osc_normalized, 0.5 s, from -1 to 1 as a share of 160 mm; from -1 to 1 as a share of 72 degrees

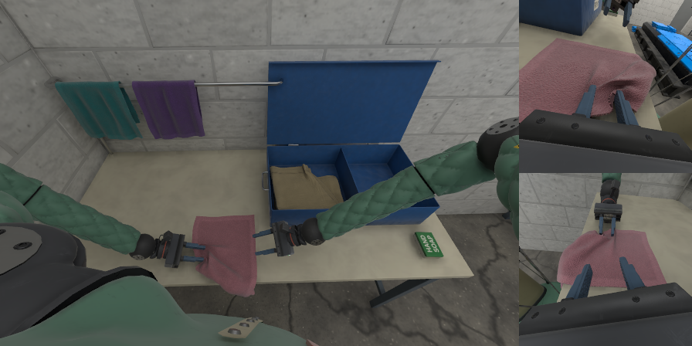R 434 148 95, -34 83 -44, 83 48 27, 50. L 355 351 20, 34 -86 -38, -93 -36 -3, 34. Base. Head 20 49. Camera 136 33 859, 61 22 -76, 34 -94 0

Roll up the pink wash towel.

[-0.167, 0.052, 0.059, 0.157, -0.314, 0.160, 0.27, -0.094, 0.213, 0.314, 0.054, -0.132, -0.057, 0.30, 0.000, 0.000, 0.000, 0.000, 0.000]
